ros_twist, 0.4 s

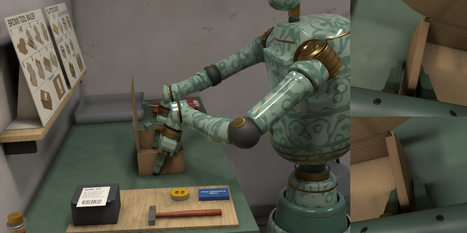R 573 -162 24, 36 0 -93, 1 -100 0, 17. L 574 99 28, 42 0 -91, 1 -100 0, 23. Base. Camera 570 1603 641, -4 -96 -28, -100 6 -5

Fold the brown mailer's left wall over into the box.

right_twist: {linear: {x: 0.000, y: 0.000, z: 0.008}, angular: {x: 0.02, y: 0.00, z: 0.00}}
right_gripper: {position: 0.027}
left_twist: {linear: {x: -0.001, y: 0.003, z: 0.007}, angular: {x: -0.01, y: -0.01, z: 0.00}}
left_gripper: {position: 0.027}
cmd_vel: {linear: {x: 0.000, y: 0.000}, angular: {z: 0.000}}
